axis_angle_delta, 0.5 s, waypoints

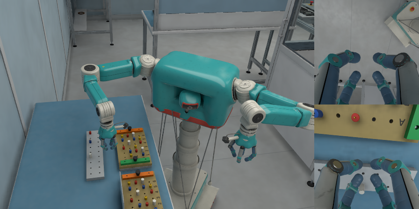R 483 -241 84, 0 1 -100, 100 -2 0, 22, tips 0 -18 123, 17 0 123, 0 18 123, -17 0 123. L 418 353 243, 1 0 -100, 0 -100 0, 32, tips 0 22 123, 22 0 123, 0 -23 124, -23 0 123. Base. Camera 1323 415 1045, -74 -36 -56, -46 89 4

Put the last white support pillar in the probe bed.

right position: 5.5 -7.4 -1.0; rotation: -0.60 -0.80 0.08 0.2; gripper: 2.2; thumb: 0.0 0.0 0.0; index: 0.0 0.0 0.0; middle: 0.0 -0.1 0.0; ring: 0.0 0.0 0.0
left position: 0.0 0.0 0.0; gripper: 3.2; thumb: 0.0 0.0 0.0; index: 0.0 0.0 0.0; middle: 0.0 0.0 0.0; ring: 0.0 0.0 0.0
base: 0.0 0.0 0.0
